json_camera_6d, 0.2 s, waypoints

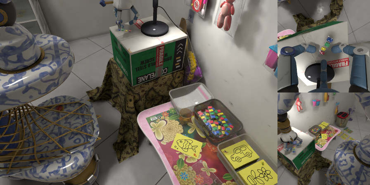R -69 -330 980, 2 69 72, 34 -68 65, 44, tips 0 -30 133, 26 15 132, -26 15 132. Camera 1089, -3 -69 -72
{"arm": {"position": [-0.069, -0.330, 0.980], "rotation": [-0.941, -0.227, 0.250, 0.337, -0.683, 0.648], "gripper": 0.044, "thumb": [0.000, -0.030, 0.133], "index": [0.026, 0.015, 0.132], "middle": [-0.026, 0.015, 0.132]}}

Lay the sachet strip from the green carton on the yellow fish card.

{"arm": {"position": [-0.068, -0.328, 0.986], "rotation": [-0.941, -0.227, 0.250, 0.337, -0.683, 0.648], "gripper": 0.044, "thumb": [0.000, -0.031, 0.133], "index": [0.026, 0.015, 0.132], "middle": [-0.026, 0.015, 0.132]}}
